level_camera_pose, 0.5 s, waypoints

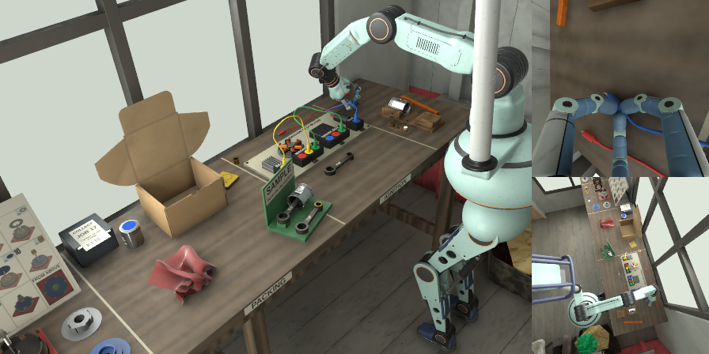R 261 941 1776, 54 82 20, -77 58 -26, 7, tips 0 -13 131, 10 3 132, -9 4 132. Base. Camera 947, -6 58 81, 99 11 0
R565735694554582520423558474007t500500500i500500500m500500500 B500500500

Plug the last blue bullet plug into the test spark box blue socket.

R566729694554582520423558474000t500505498i493499496m507497496
